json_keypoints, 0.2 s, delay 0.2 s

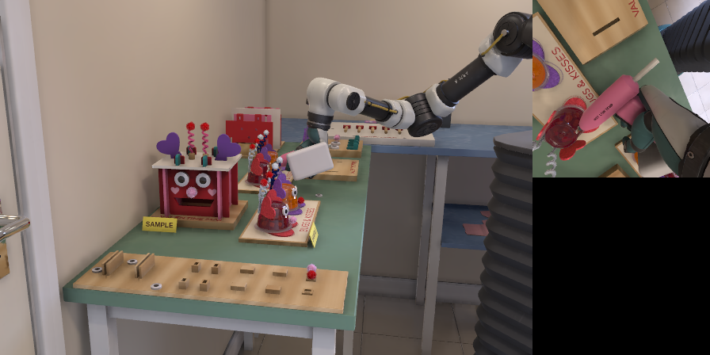R 439 -495 49, 68 -25 -69, -65 23 -73, 2, tips -12 15 117, 19 31 88, 5 32 89, -8 25 74, -20 23 78. Base. Camera 1202 713 434, -47 -84 -27, -87 49 0
{"arm": {"points": [357.1, -464.7, 131.0, 446.0, -497.4, 56.5, 432.0, -492.5, 40.9], "thumb": [-11.6, 15.2, 117.1], "index": [19.3, 31.2, 88.3], "middle": [5.3, 32.3, 88.6], "ring": [-8.1, 25.4, 74.1], "little": [-20.3, 23.4, 78.1]}, "base": [0.0, 0.0, 0.000]}

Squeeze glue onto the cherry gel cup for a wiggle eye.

{"arm": {"points": [357.4, -464.9, 132.2, 446.6, -497.5, 57.9, 431.9, -492.4, 41.4], "thumb": [-11.7, 15.5, 117.1], "index": [19.3, 32.2, 94.3], "middle": [5.3, 35.8, 97.6], "ring": [-8.3, 27.0, 70.6], "little": [-19.4, 22.5, 76.1]}, "base": [-0.1, -0.1, 0.000]}
